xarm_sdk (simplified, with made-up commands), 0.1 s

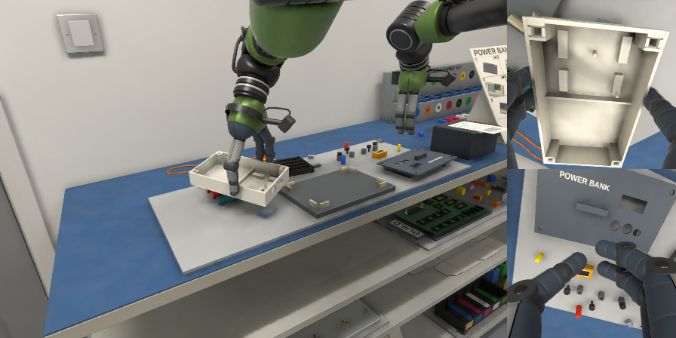R 392 -298 105, 0 0 -100, -44 90 0, 9, tips 0 -13 145, 12 12 146, -12 12 146. L 405 133 84, 16 -4 -99, -53 84 -12, 98, tips 0 57 146, 12 -58 147, -12 -58 147. Base. Camera -102 370 308, 84 -41 -36, -46 -89 -7
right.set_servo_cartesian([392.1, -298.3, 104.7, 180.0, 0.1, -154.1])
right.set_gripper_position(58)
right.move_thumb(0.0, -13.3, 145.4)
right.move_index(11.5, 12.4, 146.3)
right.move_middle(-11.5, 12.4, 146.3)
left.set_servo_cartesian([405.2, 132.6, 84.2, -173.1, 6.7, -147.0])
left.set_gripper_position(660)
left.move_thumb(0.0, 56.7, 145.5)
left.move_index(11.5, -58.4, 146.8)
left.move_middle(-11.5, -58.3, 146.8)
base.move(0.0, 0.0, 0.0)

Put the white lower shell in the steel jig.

right.set_servo_cartesian([391.6, -298.3, 104.9, 179.9, 0.1, -154.1])
right.set_gripper_position(61)
right.move_thumb(0.0, -13.3, 145.5)
right.move_index(11.5, 12.7, 146.4)
right.move_middle(-11.5, 12.7, 146.4)
left.set_servo_cartesian([391.7, 65.3, 83.6, -168.8, 2.4, -128.6])
left.set_gripper_position(560)
left.move_thumb(0.0, 33.7, 145.6)
left.move_index(11.5, -37.4, 147.8)
left.move_middle(-11.5, -37.4, 147.8)
